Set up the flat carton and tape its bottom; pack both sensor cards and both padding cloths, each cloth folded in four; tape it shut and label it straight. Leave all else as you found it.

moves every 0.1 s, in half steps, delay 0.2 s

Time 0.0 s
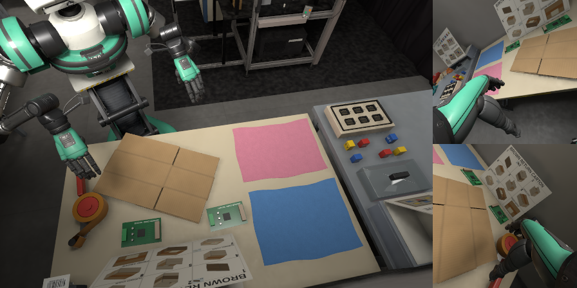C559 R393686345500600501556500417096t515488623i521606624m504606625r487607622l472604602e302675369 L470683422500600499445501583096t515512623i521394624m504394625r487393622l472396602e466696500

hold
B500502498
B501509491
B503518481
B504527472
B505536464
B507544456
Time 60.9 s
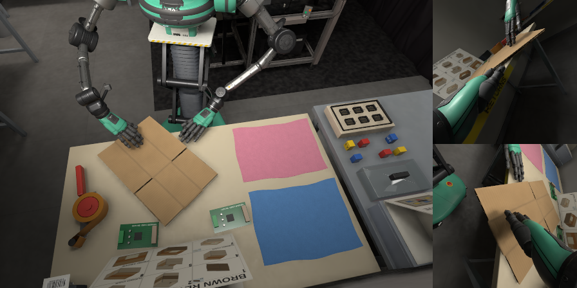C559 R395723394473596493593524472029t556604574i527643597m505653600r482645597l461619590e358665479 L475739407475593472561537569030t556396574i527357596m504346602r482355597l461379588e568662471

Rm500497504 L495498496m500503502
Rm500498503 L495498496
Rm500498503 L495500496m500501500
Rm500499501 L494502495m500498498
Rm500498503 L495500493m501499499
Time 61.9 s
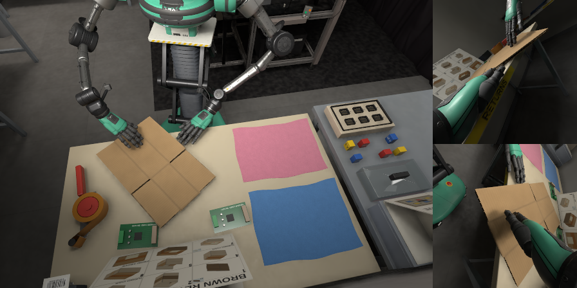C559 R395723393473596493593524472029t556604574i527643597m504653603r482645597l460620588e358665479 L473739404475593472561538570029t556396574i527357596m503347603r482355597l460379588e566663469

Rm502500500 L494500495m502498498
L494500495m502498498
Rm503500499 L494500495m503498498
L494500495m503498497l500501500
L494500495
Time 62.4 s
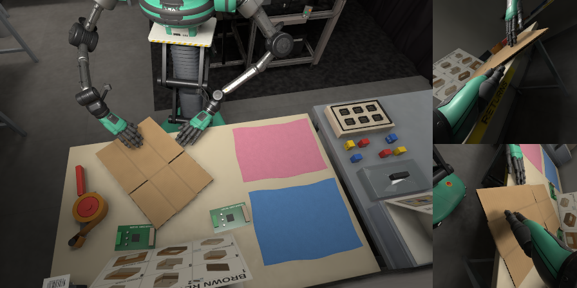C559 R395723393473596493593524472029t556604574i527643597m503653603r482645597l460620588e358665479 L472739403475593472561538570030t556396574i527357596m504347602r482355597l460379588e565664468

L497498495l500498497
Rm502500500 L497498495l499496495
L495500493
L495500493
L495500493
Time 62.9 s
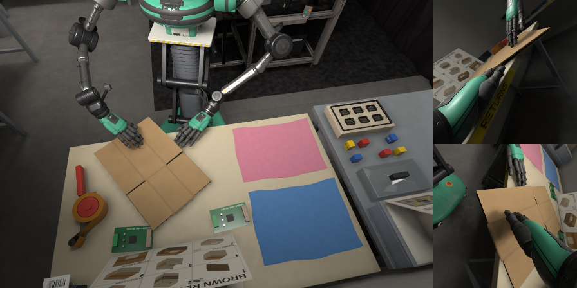C559 R395723394473596493593524472029t556604574i527643597m504653602r482645597l460620588e358665479 L470739402475593472561538570030t556396574i527357596m505347602r482355597l461380589e564664467

Rm502500501 L494500495m500499499
L494498495
L495498496
Rm501499501
hold
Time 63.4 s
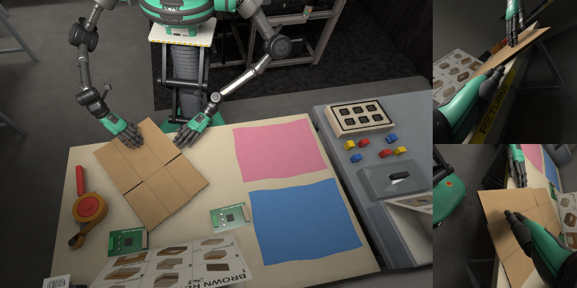C559 R395723394473596493593524472029t556604574i527643597m505654602r482645597l460620588e358665479 L469739400475593472561538570030t556396574i527357596m504347602r482355597l461380589e563664465

Rm501499501
hold
R500498500
R500488500
R498478499502500501500
R500480494503504500500m500500501
R505486488504508498500m499500500 L500500500
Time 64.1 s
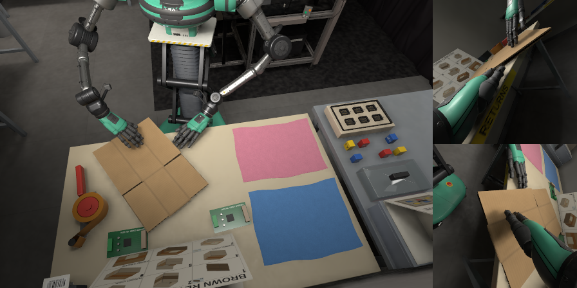C559 R395722394473596493593524472029t556604574i527643597m505653602r482645597l460621588e358665479 L469739400475593472561538570030t556396574i527357596m505347602r482355597l461380589e563665465

R508494478507510498500m499500499
R513496466508512497500
R517498456508514497500
R519500450507514498500 Lm500499499
R522500447507512498500
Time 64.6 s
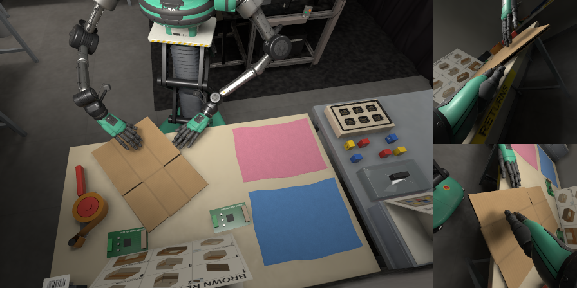C559 R396719389474597499591524467029t556604574i527643597m505653602r482645597l460621588e361664474 L469739400475593472561537569030t556396574i527357596m505346601r482355597l461380589e563665465

R522498447507512498500 Lm499500500
R522498450507512498500
R520500456505512497500
R516506463
R511512472
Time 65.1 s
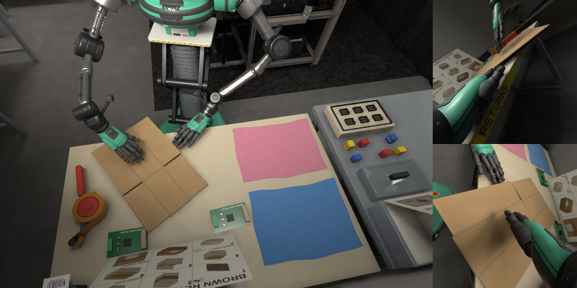C559 R402719377477597510587525458029t556604574i527643597m505653602r482645597l460621588e371663460 L469739400475593472562537569030t556396574i527357596m505346602r482355597l461380589e563665465

R509512481
R505510488
R502504494
R501502498500500500500m499499502
hold
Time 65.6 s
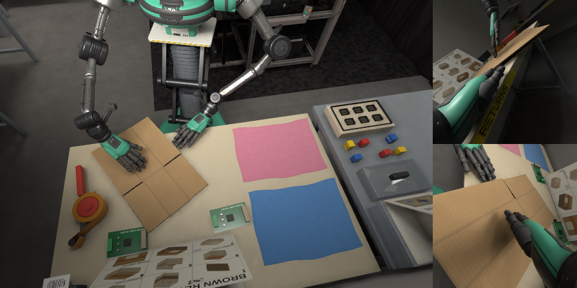C559 R405722370478597511586525456029t556604574i527643597m505653602r482645597l460621588e377661453 L469739400475593472562537569030t556396574i527357596m504347602r482355597l461380589e563665465

hold
Rm499500500
R500506500
R500508500
R500510500m499500500
hold
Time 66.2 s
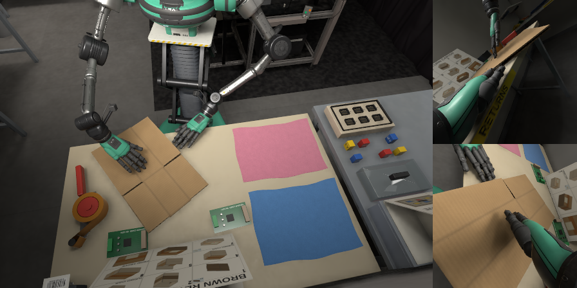C559 R405722370479597511586524456030t556604574i527643597m505654601r482645597l460621588e377661453 L469739400475593472562537569030t556396574i527357596m504347602r482355597l461380589e563664465

R500508500
R500510500
Rm499498503
R502510501m499497504
R502510501
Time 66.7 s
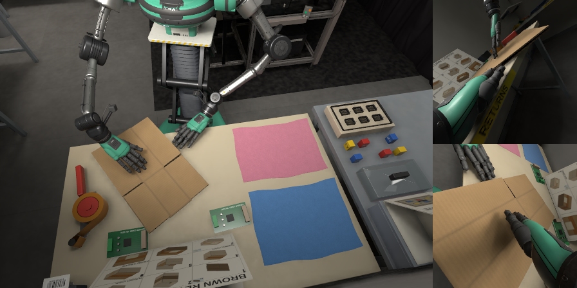C559 R405723369480597510587523456030t556604574i527643597m505656599r482645597l460621588e378661453 L469739400475593472561537569030t556396574i527357596m504347602r482355597l461380589e563665465

R502510501m500495505
R500512500m500495505
hold
hold
R500512503m499496505 Lm501499499
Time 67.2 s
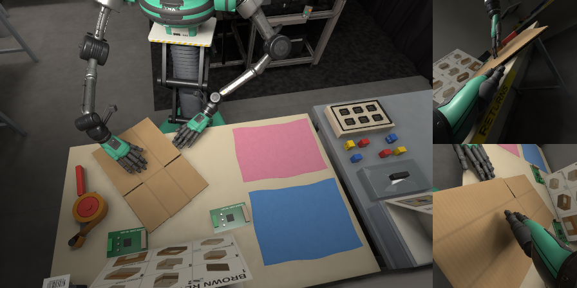C559 R405724369481598509587522455031t556604574i527643597m505656598r482645597l460621588e378661454 L469739400475593472561537569030t556396574i527357596m504347602r482355597l461380589e563665465

Rm499496506
hold
R502512501m499493508
Rm499494507
Lm501499499
Rm499493508l500499500
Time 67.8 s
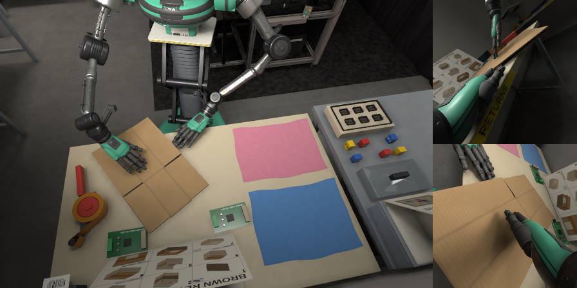C559 R405724369481598509587521455031t556604574i527643597m505656599r482645597l460621588e377662454 L469739400475593472561537569030t556396574i527357596m504347602r482355597l461380589e563665465

Rm499492509
Rl500502497
Rm498491510
L498500496
Rm498490510l499503496 L495500493m501499498
Rm499490510l499503496 L494500492
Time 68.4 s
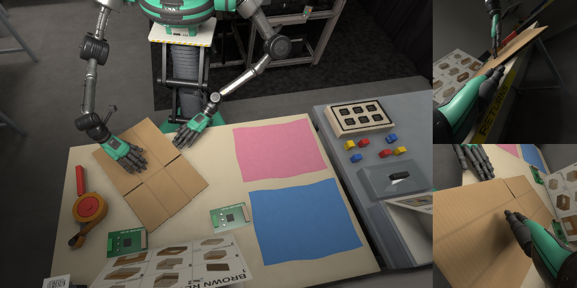C559 R405724369481598509587521455030t556604574i527643597m505655600r482645597l461620589e378662454 L469739400475593472561537569030t556396574i527357596m505347602r482355597l461380589e563665465

Rm499490510 L495500490
Rm499490510 L495500490m500498498
Rm499490511 L495500490
Rm500490511 L494500492
L495500490m500498498
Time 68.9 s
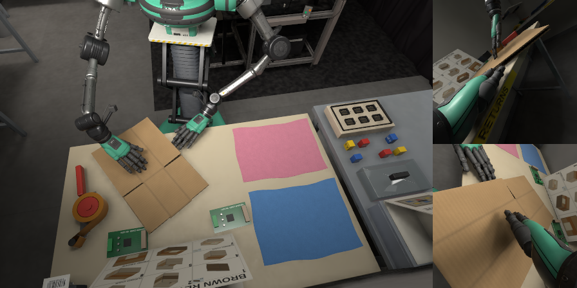C559 R405724369481598509587520455030t556604574i527643597m503654601r482645597l461620588e378662454 L468739399475593472561538569029t556396574i527357596m505347603r482355597l461380588e562665464

Rm500490511 L495500490
Rm501489511 L495500490m500498497
Rm501490510 L494500492m499498497
L494500492
Rm501489510 L495500490
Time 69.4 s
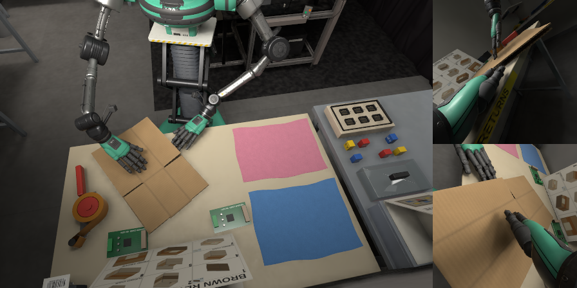C559 R405724369482598508587520455030t556604574i527643597m504654602r482645597l461621588e378662454 L467739397475593472561538569029t556396574i527357596m505347602r482355597l461380588e561665463

L495500490
Rm501489511 L495500490
Rm502489511 L492500491
L494500489
Rm504489511 L494500489
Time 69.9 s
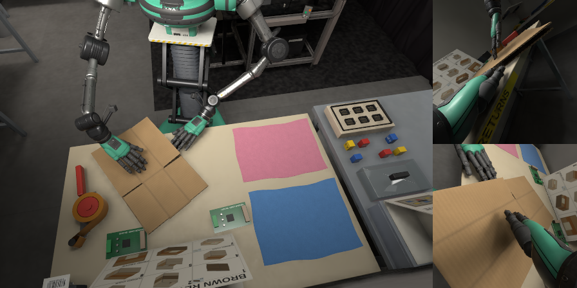C559 R405724369482598508587520455029t556604574i527643597m502653601r482645597l460621588e378662454 L466739396475592471561538569029t556396574i527357596m504347602r482355597l461380588e560666462

Rm505489511 L494500489
L492500491
Rm506489511 L492500491
Rm507489511 L491500489
Rm508490511 L492500491m501497498
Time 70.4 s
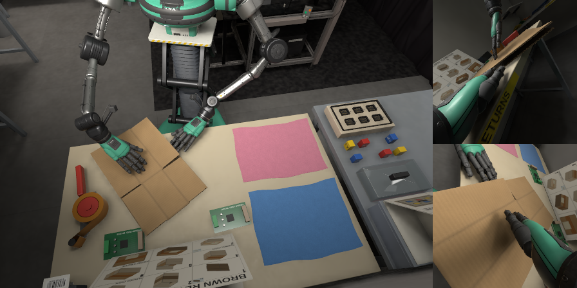C559 R405723369481598508586520454029t556604574i527643597m500653602r482645597l460621588e378662454 L465739395475592471561539569029t556396574i527357596m504347602r482355597l461380588e559666462

Rm508490511 L494498492
Rm509490510 L494498492
Rm509489510 L494498492m501498498
Rm509489511 Lm501498497
Rm509490510 Li500501501m501498498
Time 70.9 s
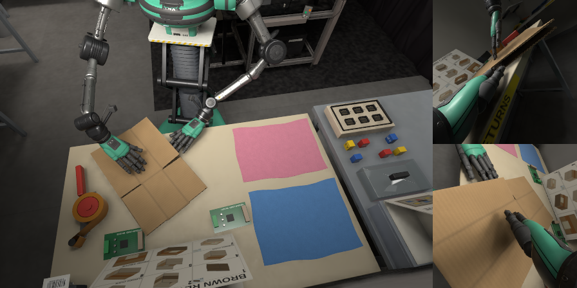C559 R405723368482598508586520454029t556604574i527643597m502653603r482645597l460621588e377662454 L463739393475593472561538569030t556396574i527356596m504346602r482355597l461380588e557667460

Rm509490509 L500500497m501501502
Rm509490510 Li500500501m500501500
Rm510491509l500499501 Lm500503503
Rm510490509l500502497 L500502500503500497500i500499499m499504504
Rm510491508 L500504500505500497500m499499498
L503506500507500495500m499498497
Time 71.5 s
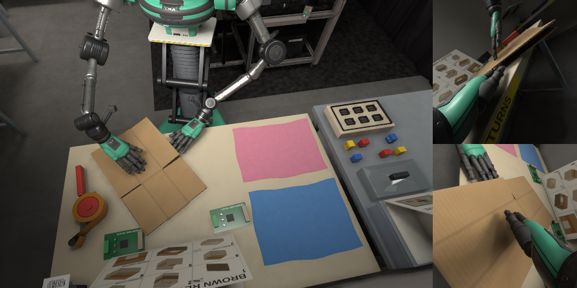C559 R405723368482598508586520453029t556604574i527643597m503653602r482645597l461620588e377662454 L463739393475592471561538569029t556396574i527358598m505347603r482355598l460379588e557667459

Rm510490509 L504504501508500494500i500498498m500498497
L504502501509500492500m500500498
L502504501511500491500i500499499m500500498
Rm510489510 L502506501509498492500i500501500m499504502
L503506500509498492500m499501499
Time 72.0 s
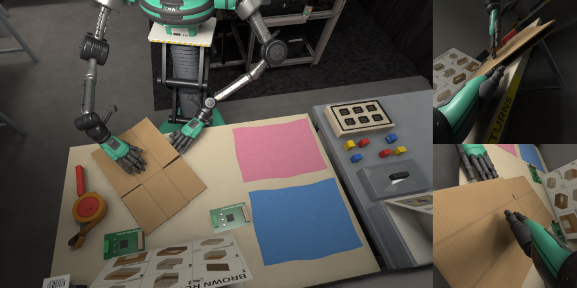C559 R405724368482598509586520453029t556604574i527643597m504653601r482645597l461621588e377662454 L464739393478594475563534570030t556396574i527356597m505346601r482355597l460379588e558664456

R501516508m510489510 L503506500509500492500i500501500m499502500r501501501
Rm510489511 L503508500m499501498r501502502
Li499501501
Rm510489511 L502510501i500500501m499502501r500503504
Rm510490510 Li500501502m499503503l500501500
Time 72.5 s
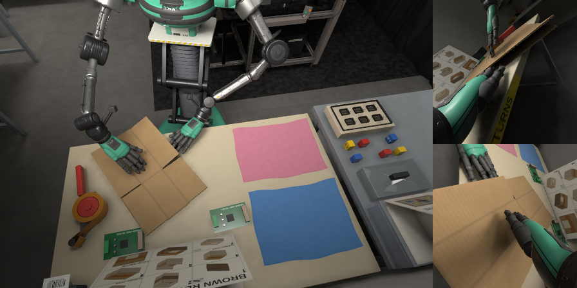C559 R405724368482598509586520453029t556604574i527643597m504653602r482645597l461621588e378662454 L464739394481596478564529571032t556396574i527354593m505344597r482353595l460379588e558662453

Li500502503m499503504r500504505
L501510498i499504505m499503505r501505506l500498497
Li499505506m500503506l499496495
L502512501m500504506r501506506l499496494
Rm511490509 Li500505506r501506507
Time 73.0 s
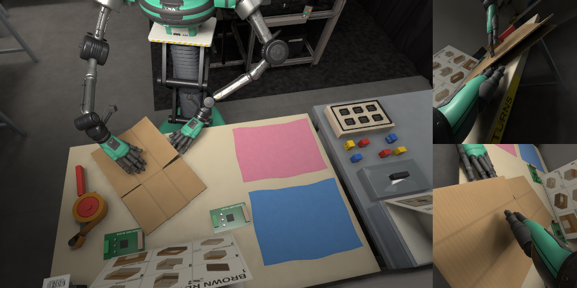C559 R405724368482598508586520453029t556604574i527643597m504654602r482645597l461621588e377662454 L464739394481596478564529571032t556396574i527354593m504344597r482353595l461381590e558662453

Li500506507l500498497
Lm499504505r501506507
Rm510489510 Li499506507m499504506l500501501
Li499506507m499505506l499498497
Lm500505506r501506506
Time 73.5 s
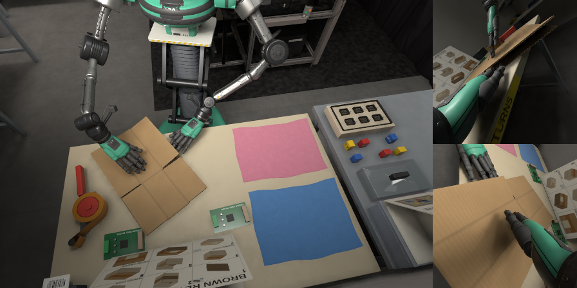C559 R405724368482598508586520453029t556604574i527643597m504654602r482645597l461621588e377662454 L464739393481595477564530571031t556396574i527355595m504345599r482354596l461379588e558663453

Li500506507m500506507r501506506
R499506510 L504514501i500506507m500506508
R497490513
R491482516 L503514503i499505505m500505506
R486480519505496504500 L503514503m499506506r500505506
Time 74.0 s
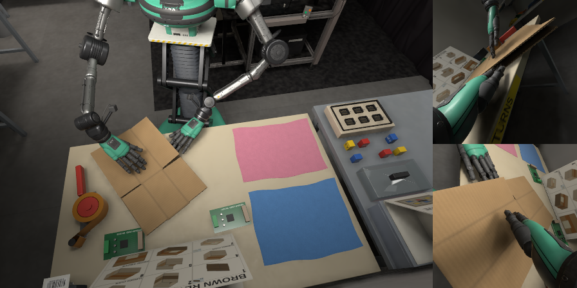C559 R405723369481598509586521454028t556604574i527643597m509652604r482645597l461621588e377662454 L464738393480595477564531571030t556396574i527356597m505345601r483356598l460380588e558663454

R481486525501498498500m500494505 L503514503
R475492532500500494500m498496504 L503512503i499505505m499507507r500504505
R470498538498500493500m497500501 Lm500505505
R468502543498500493500m495506495 Li500503503r501504504
R468504549498500493500m493508493
